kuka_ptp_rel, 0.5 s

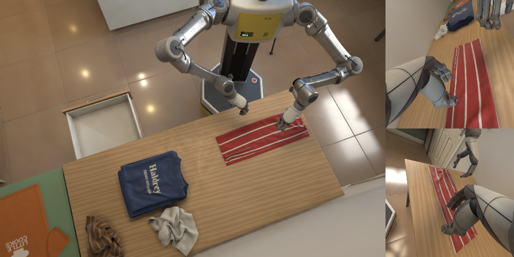R joints 99 58 -125 132 31 -22 64, 492 -82 971, -2 -6 -100, 42 91 -6, 49, tips 13 18 134, 25 83 135, 7 84 135, -11 84 131. L joints 39 55 -46 127 51 -70 31, 572 170 964, -3 3 -100, -77 64 4, 49, tips 13 -18 134, 25 -84 135, 6 -84 135, -12 -84 131. Torso joints 772. Base. Camera 1148 -328 2459, -33 0 -94, -2 100 0

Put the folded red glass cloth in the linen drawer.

R: PTP_REL {A1 7.30, A2 -11.52, A3 -3.93, A4 -8.06, A5 8.83, A6 10.15, A7 -6.19}
R: GRIP(49.3)
L: PTP_REL {A1 6.05, A2 -1.67, A3 -0.99, A4 -8.10, A5 8.27, A6 0.06, A7 -8.68}
L: GRIP(49.6)
SET_torso({t1 1.2})
